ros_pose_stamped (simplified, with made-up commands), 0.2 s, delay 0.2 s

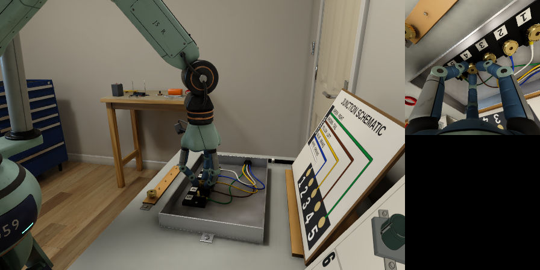R 463 201 39, 0 0 -100, 90 44 0, 17, tips 0 -16 147, 14 8 146, -14 9 147. Base. Camera 622 -348 343, -26 91 -31, 96 26 -3
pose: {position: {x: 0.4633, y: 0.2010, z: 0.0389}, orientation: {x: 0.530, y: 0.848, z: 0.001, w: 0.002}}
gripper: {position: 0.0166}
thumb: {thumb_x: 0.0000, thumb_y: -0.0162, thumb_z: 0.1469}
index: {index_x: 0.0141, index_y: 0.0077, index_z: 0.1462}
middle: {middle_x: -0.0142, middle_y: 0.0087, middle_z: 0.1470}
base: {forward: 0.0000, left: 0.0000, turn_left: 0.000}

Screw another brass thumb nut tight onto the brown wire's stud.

pose: {position: {x: 0.4627, y: 0.2009, z: 0.0385}, orientation: {x: 0.848, y: 0.530, z: 0.001, w: 0.000}}
gripper: {position: 0.0018}
thumb: {thumb_x: 0.0000, thumb_y: -0.0051, thumb_z: 0.1421}
index: {index_x: 0.0025, index_y: 0.0007, index_z: 0.1401}
middle: {middle_x: -0.0023, middle_y: -0.0016, middle_z: 0.1399}
